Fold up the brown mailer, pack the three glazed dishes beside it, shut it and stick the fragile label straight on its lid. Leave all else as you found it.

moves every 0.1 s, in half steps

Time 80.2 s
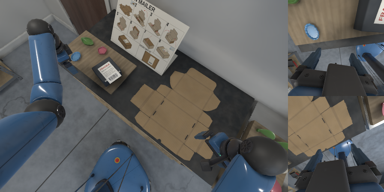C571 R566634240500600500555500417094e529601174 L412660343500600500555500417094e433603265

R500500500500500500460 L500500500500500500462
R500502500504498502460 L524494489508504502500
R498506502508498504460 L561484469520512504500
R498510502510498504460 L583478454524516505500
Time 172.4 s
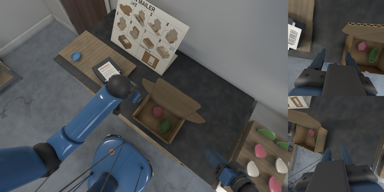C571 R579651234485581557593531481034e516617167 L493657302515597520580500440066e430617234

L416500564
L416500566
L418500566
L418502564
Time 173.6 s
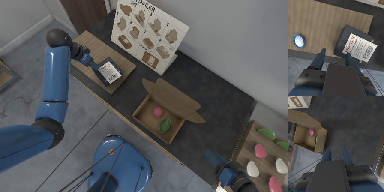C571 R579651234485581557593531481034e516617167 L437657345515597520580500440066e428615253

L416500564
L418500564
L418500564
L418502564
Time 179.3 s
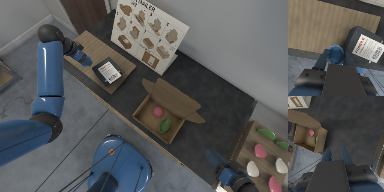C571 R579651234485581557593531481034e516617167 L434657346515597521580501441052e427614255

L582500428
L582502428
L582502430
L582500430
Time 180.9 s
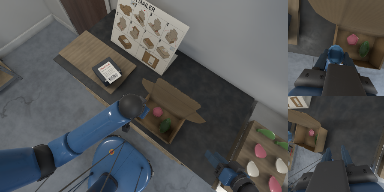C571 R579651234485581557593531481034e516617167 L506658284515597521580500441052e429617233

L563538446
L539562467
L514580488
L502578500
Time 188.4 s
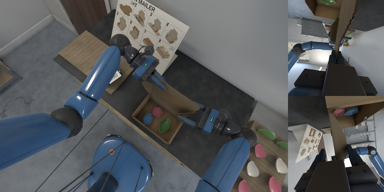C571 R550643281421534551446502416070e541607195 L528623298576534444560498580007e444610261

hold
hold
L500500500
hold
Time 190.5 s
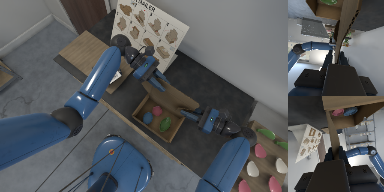C571 R550643281421534551446502416013e541607195 L529623297576534444560498580024e444611261

R500500500
hold
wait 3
L500498500
L500496500
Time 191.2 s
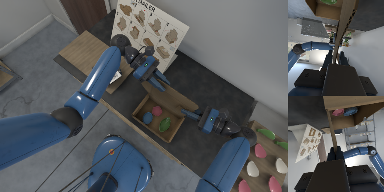C571 R550643281421534551446502416008e541607195 L528623298576534444560498580024e444610261

L494494504
L472486519
R500502500 L449478539
L443484553
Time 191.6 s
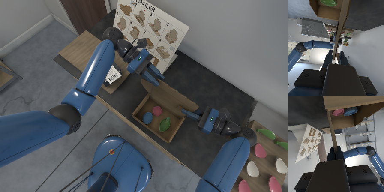C571 R550643281421534551446502416008e541607195 L521620304576535445560498580024e443610264

L449500559
L462524565
R500504500 L474546563
L487564542
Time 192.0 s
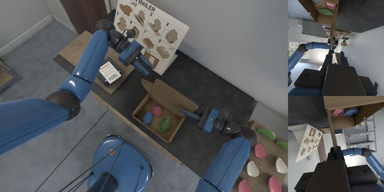C571 R550643281421534551446502416008e541607195 L513625316576534444560498580024e442606273

L496576516
L500576500
R500506498 L502566496
L502542496
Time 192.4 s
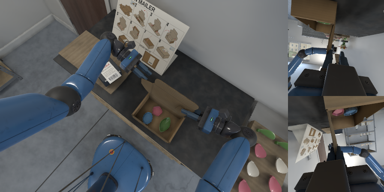C571 R550643281421534552446502416008e541607195 L513642317576534444560498580024e443604277

L502518500
hold
hold
R500506500 L498500498500500500476
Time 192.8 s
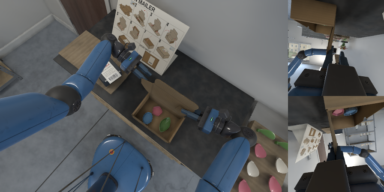C571 R550643281421534552446502416008e541607195 L513643317576534444560498580024e443604277

R498504506 L486504488
R496504512 L473506477500498500500
R494504510500500498500 L473508469
L479510461
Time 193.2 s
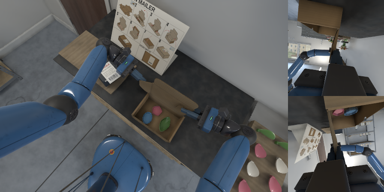C571 R550643282421534551447502415009e542606196 L508644312576534445559498581000e440607271

R496504502502502498500 L487512456502502498500
R496504502504502496500 L495512452504502498500
R496504500504502496500 L503512450504500496500
R494504500506504496500 L509510452506500496500
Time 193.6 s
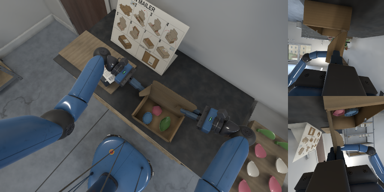C571 R549643281421534551447507415009e541607195 L507647302578534447558494581000e437612260

R494504498508504494500 L513510452508502494500
R492504496510504492500 L513508456510502492500
R486506488516504486500 L505508466518502486500
R482510482524502481500 L495510476526502481500
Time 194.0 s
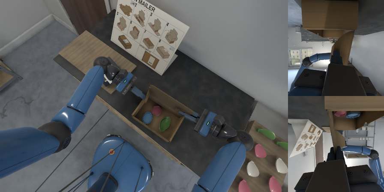C571 R547643278424535556448520417009e537610191 L509649294580534450558480579000e434615250

R478512479531502479500 L488512482529500477500
R479516477531504477500 L488514484529500477500
R479518477531502479500 L490516484531500477500
R480520480531502479500 L490518486531500477500
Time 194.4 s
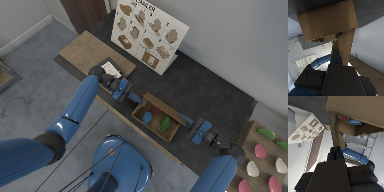C571 R543646273431533564454548425008e528614182 L506652290586530458552453571000e431616242

R480522482531500479500 L490518488531502479500
R482522482528500481500 L488512490529502479500
R486518488522500485500 L472482503520500482500
R490514492514500490500 L458450513514500488500
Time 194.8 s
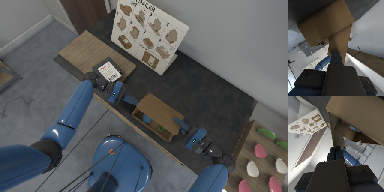C571 R541649270435530570461565435008e522616175 L502653289589526462545435561000e429617237

R492510496508500494500 L468428503508500494500
R494508498506500496500 L484420488504500496500
R496506498506500496500 L494414482504500496500
R496506498506500496500 L501420478504500496500
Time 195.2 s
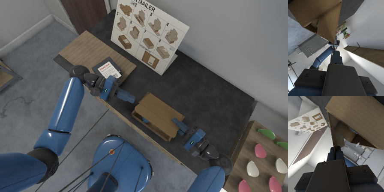C571 R540651269436528572464571440008e520616173 L497633287590525465542429557000e427617231

R498506498504500498500 L525456463504502496500
R498506498504500498500 L551494449504502496500
R498506498504500498500 L563510444502500496500
R498504498504500498500 L559514445502500496500
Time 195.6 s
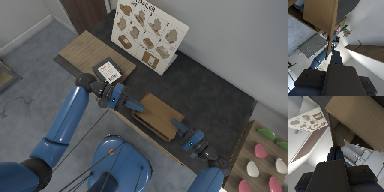C571 R539651268437528573466574442008e520616173 L508631276591523464540426554000e424616224

R498504498504500498500 L529520453504500496500
R498504500 L495526460
L483532468
L485538474
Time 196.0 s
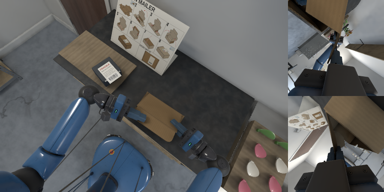C571 R539652268436527572467575443009e519616172 L508637268591522465539424553000e420615217

R502498502500504500500 L492546484500500500500
L500552494
L506554504
L512554512
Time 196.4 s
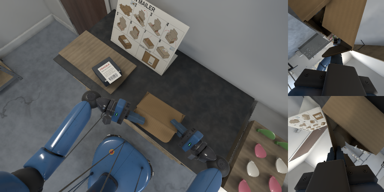C571 R539652268437528573468576443010e519616172 L508647268591521465538424553000e420615217

L518548518
R502498502502502502500 L519542522500500502500
R496508494508498496500 L514536520508500496500
R492514490516498488500 L504536508516500490500
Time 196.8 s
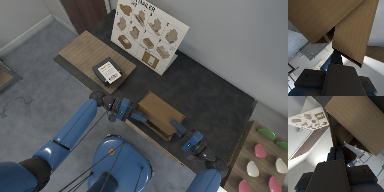C571 R539653268439525575469580448008e518616171 L511655271592520465536421549000e423616224

R490518488518498486500 L498534500522498487500
R490520488520498484500 L496532498524498487500
R490522488520498482500 L494530496522498487500
R492520490520498484500 L494526494520498486500
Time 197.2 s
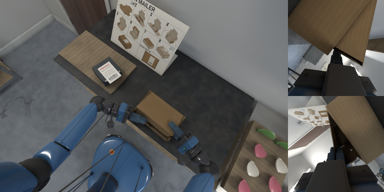C571 R537657266443520579479590462009e516617169 L509662269594515469526410535000e423616224

R494514492512496490500 L498514498514498490500
hold
hold
L502498502500500500500
R496504496 L498494502
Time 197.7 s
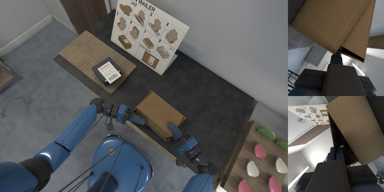C571 R537658265443518580481592465008e516617169 L509663269594513470523408532000e423616224

R496506496502498498500 L484472498
R496508496504498496500 L472450493502500498500
R496506496502498496500 L474440501502506494500
R496506498502498496500 L486442518502512492500
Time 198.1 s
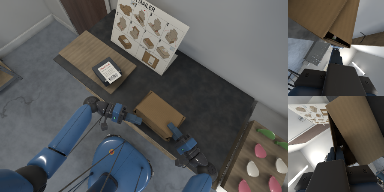C571 R537659265443517580482593467008e516617169 L505656268594513469522408531000e422616219

R498508498 L503462534500512494500
R498508500500498498500 L517488542500508496500
L529512547500504498500
L533526547
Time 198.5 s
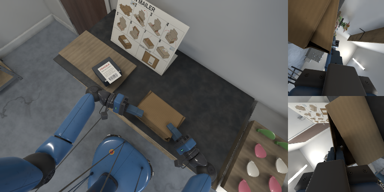C571 R536659265442517580484594469008e516617169 L507650277592509462521406528000e426617229

L521518529
L506506508
R500502500
hold
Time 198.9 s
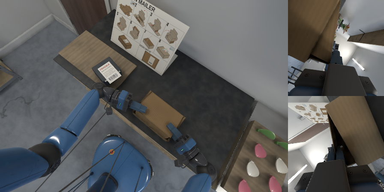C571 R536659265442517580484594469008e516617169 L510653281592509462521406528000e428617234

hold
hold
hold
L498500502
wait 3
R500500500498500498518
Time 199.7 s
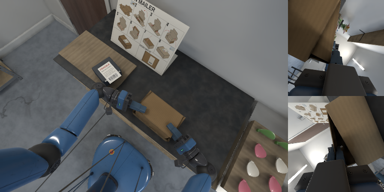C571 R536659265442517580484594469008e516617169 L510653281592509463521406528000e428617234

hold
R500498500
R502498496
R514494482
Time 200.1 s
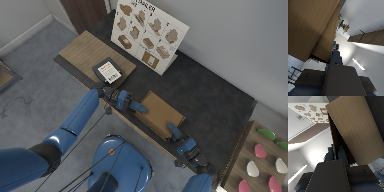C571 R537659264442518580484593468025e516617169 L510653281592509463521406528000e428617234

R527490465
R531486457
R531488457 L500502498
R531488459
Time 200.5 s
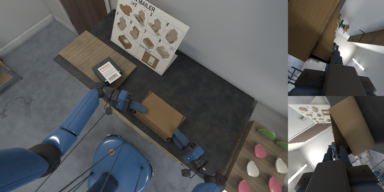C571 R543657256442518580485593468026e515617168 L510653281592509463521406528000e428617234

R527488461 L500504498500500498500
R519486474 L498512496508500492500
R512482488 L494522492516500488500
R510480494 L494524492520500486500
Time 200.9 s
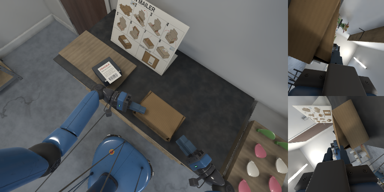C571 R547654250442518580485593468026e515617167 L509654280593507463517404524000e428617235

R508480494 L494524492518500486500
R508480494 L496522494516500486500
R508480492 L496522496516500488500
R508480492 L498518496514500490500
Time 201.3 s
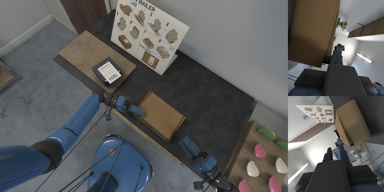C571 R550649248442518580485593468026e515617167 L508660279593502464506401508000e429617237

R508480494 L498516496510500492500
R508478494 L498516498508500494500
R508480494 L498514500508500496500
R506488496 L500508500
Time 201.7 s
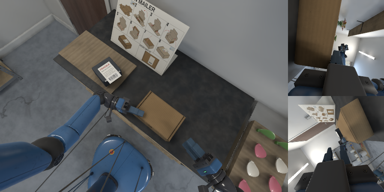C571 R552645247442518580485593468026e515617167 L508663278593500464500400501000e430617239

L500504500502500500500
L500504500500500500500
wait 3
R500500502
R500500504
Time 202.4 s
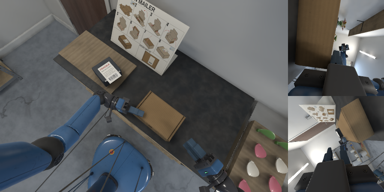C571 R552644246442518580485593468026e515617167 L508664278593500464500400500000e430617239

hold
hold
hold
R500502512498496492474 L500474504498496502530
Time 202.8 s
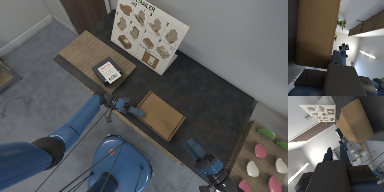C571 R552644247442518579486594468026e515617167 L508663278593501464501400500000e430617239

R497506522494492486500 L498448510500488504500
R495504524494490484500 L495454524504470508500
R495502522494490482500 L491474536504450514500
R498504520494492482500 L487484544500440516500
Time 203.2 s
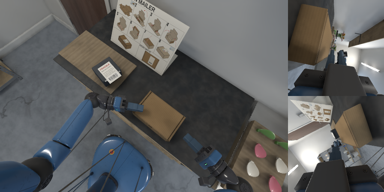C571 R551645253439530574501593463000e518617169 L507655285599510491510400499021e424616224

R497504522494492482500 L483488550498438514500
R497504524494492482500 L479490553496438512500
R497504526494490484500 L475490555494436510500
R497506526494490484500 L469492555492436508500
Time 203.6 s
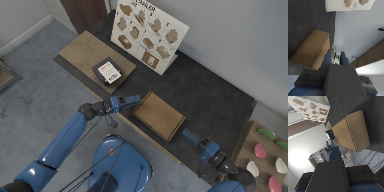C571 R550647258439541568515590460000e521616171 L502653296591519536517402510030e417613209

R497506524494492482500 L461494553492436506500
R497504524494492482500 L451498547494436504500
R497502524496492482500 L445506537494438502500
R500502518498494486500 L455512523494454502500
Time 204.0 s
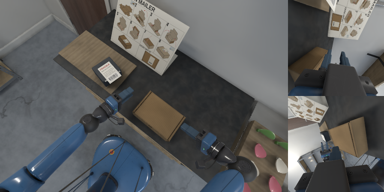C571 R550648263441551563530586458000e523616175 L491654305566525571512403522030e407610205

R500502510498496492500 L472508511498470500500
R500502508498498496500 L480502508500478498500
R500502508498498496500 L480502504502482498500
R500500506498498494500 L480506504500482500500
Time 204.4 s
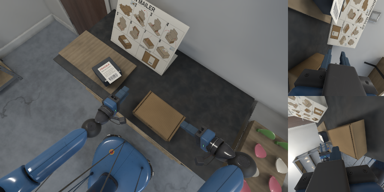C571 R550648265442555561535584458000e524615176 L486655307553525581508403524030e402610207

R500500506498498494500 L480508504500480500500
R500500510498496494500 L474512505500476500500
R498502518498494488500 L456518507504460500500
R497504524496494484500 L444524509508446500500
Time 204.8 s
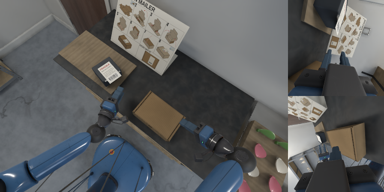C571 R550649268445560558542580458000e525615178 L478658308531523592502403523030e400610213

R499504526496492482500 L444524513514442500500
R501504528496492482500 L452522519518440500500
R499504528496492482500 L463520525520438502500
R499504526496492484500 L477514525518444504500
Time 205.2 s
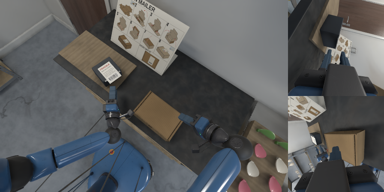C571 R549649274450569552556572459000e527614182 L468663312488509599495401509030e411615225

R502502514498496490500 L490506516512468502500
L496502506504488500500
R498498498
hold
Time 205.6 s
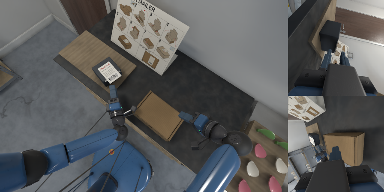C571 R550650276451571552558570459000e527614184 L468663314478506597495400505030e419616229

hold
L502498504
L502498520
L499498534
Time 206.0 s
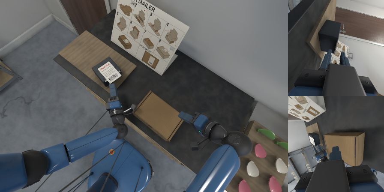C571 R549650276451570552558570459000e527614184 L468663317478506597495400505030e420616229

L497498534
L493500530
L493500528500502500500
L493500526
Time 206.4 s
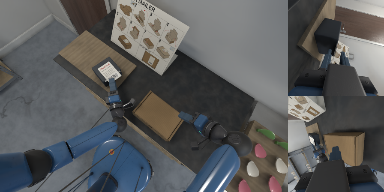C571 R549650276451570552558570459000e527614184 L466663323478506597495400505030e422617229

L496502516
hold
hold
L500498498
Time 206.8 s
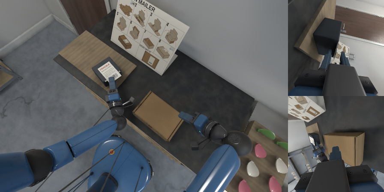C571 R550650276451570552558570459000e527614184 L466663325479506598495400505030e423617229

L500498498500500500470
hold
hold
hold
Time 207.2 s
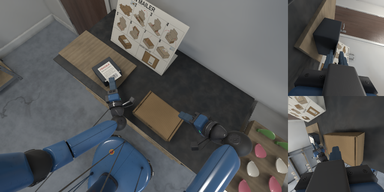C571 R549650276451570552558570459000e527614184 L466663325479506598495400505013e423617229

hold
hold
hold
hold
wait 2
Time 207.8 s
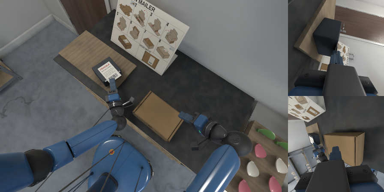C571 R549650276451570552558570459000e527614184 L466663325479506598495400505000e423617229

L500498500498500500500
L500492500492500494500
L498484502484498488500
L498478502482500486500
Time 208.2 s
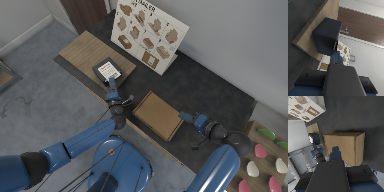C571 R550650276451570552558570459000e527614184 L466661325479513597491401511000e420616228

L496476502482500486500
L496476504482500486500
L496474504482500486500
L496470504484500486500
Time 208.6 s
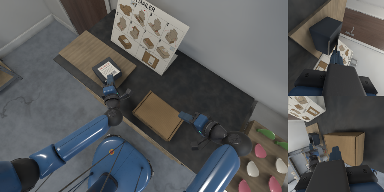C571 R549650276451570552558570459000e527614184 L465655326482530594478406526000e416616223

L496466504486500488500
L498458504492500492500
L500450502
L500448500
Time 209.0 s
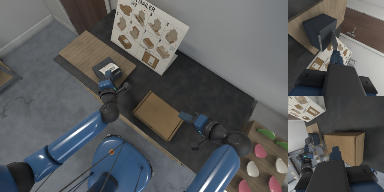C571 R549650276451570552558570459000e527614184 L465645326484536592473409531000e414615221

L498450500
L500468500
hold
hold
